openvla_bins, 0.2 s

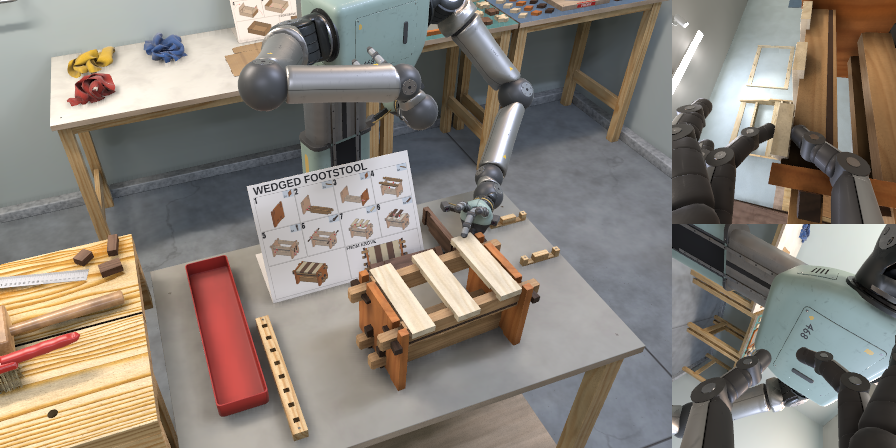R 121 -328 1495, -24 -39 89, -59 -67 -45, 25, tips 0 -22 145, 23 102 129, 0 20 146, -23 102 129. L 301 34 1434, -43 46 -78, -1 86 52, 13, tips 0 16 145, 23 -77 145, 0 -15 147, -23 -82 144. Base. Camera 1995, -3 -76 -65

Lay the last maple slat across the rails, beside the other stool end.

128 128 128 128 128 128 51 128 128 128 128 128 128 128 128 128 128 128 128 128 128 128 128 128 128 28 128 130 128 128 126 127 128 127 128 128 127 127 128 128 128
